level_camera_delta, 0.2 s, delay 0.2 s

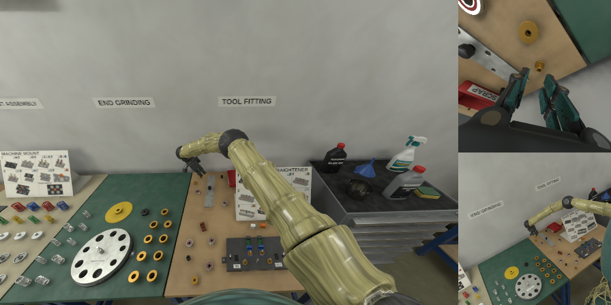R -203 758 819, 36 91 22, -53 0 85, 31. Base. Head -17 36. Camera 1698, 0 58 81, 100 0 0

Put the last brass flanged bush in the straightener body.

R501522504500500500500 B500500500 E501500
